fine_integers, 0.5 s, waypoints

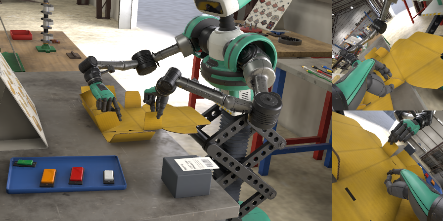R 549 -17 3, -4 10 -99, -37 92 11, 0, tips 33 78 95, 29 110 122, 5 40 64, -10 38 58, -22 37 55. L 401 140 72, 1 -17 -98, 1 98 -17, 19, tips 15 -27 125, 24 -61 126, 6 -61 126, -10 -40 66, -21 -39 60. Base. Camera 1019 1712 688, -36 -87 -34, -93 35 9
54891,-1663,334,5935,-30643,-1664,0,3282,7797,9460,2889,11000,12166,528,3978,6442,-970,3756,5848,-2227,3712,5472,40066,14004,7171,71,31164,-2729,1938,1520,-2668,12456,2357,-6102,12579,633,-6110,12556,-961,-3993,6614,-2128,-3888,5989,0,0,0

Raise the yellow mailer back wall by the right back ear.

54985,-1770,-1329,5846,-30834,-649,0,3293,7881,9437,2588,9607,12568,532,3957,6493,-976,3761,5840,-2216,3714,5463,40253,13969,5828,63,31195,-2741,26,1551,-4221,12124,2241,-5349,12369,608,-5322,12326,-960,-3991,6474,-2143,-3891,5803,-4,-2,-1
